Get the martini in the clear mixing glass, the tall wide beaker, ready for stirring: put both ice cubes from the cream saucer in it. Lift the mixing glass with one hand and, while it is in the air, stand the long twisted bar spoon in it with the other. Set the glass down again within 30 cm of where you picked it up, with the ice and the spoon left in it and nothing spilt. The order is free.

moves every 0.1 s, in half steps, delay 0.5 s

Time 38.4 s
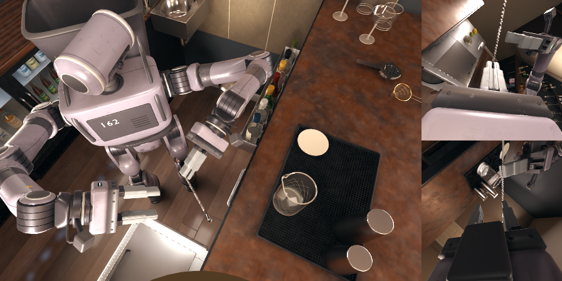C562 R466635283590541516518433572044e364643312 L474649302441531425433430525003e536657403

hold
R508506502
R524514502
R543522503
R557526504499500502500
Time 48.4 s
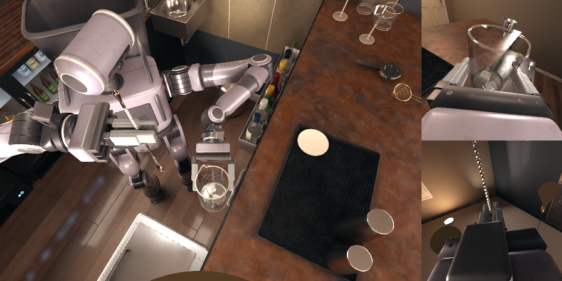C562 R472593303600501498502501600009e358631320 L488669301494524403400500507091e539664409

L462498503500508500500
L485496502500504500500
hold
hold
hold
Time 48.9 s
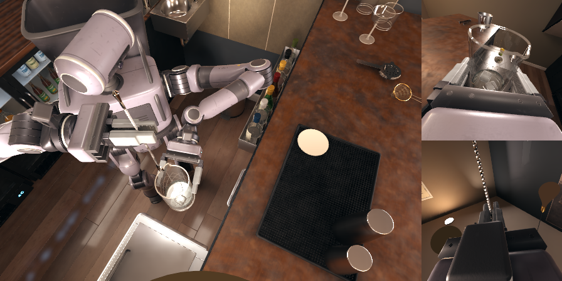C562 R472593303600501498502500600009e358631320 L466668302478524406403500523091e536659398

R493522496504500493500 L500498500
R486546492507502487500
R479566486510502484500
R475576485511502480500
R475582485514502479500
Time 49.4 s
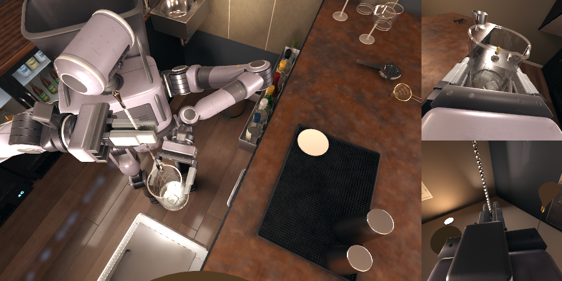C562 R472593303600500498502500600009e358631320 L465668302477525406403500524091e535658397

R473582485514502479500
R475580485512502478500
R476574488511500480500
R482558489510500486500
R487538493505502489500
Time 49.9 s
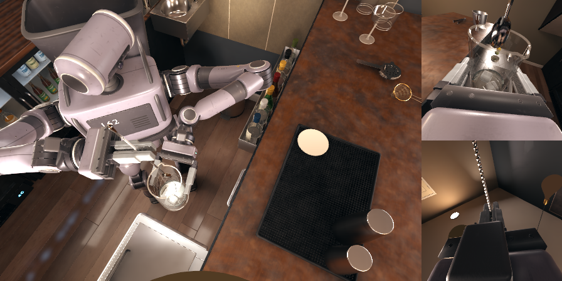C562 R465613300598482495503489599008e344640312 L465668302477525406403500524091e535658397

R494518498
R498506501501500498500
hold
R500498500
L499496502498500501500
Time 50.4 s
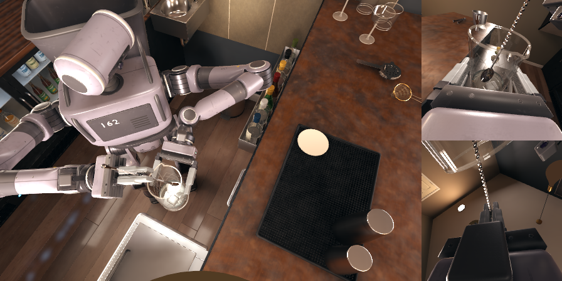C562 R460628297595469492502481598008e337653306 L465669301477525406403500524091e535658396

R501504502
R499508502
R500510500
R500510500
R499510502
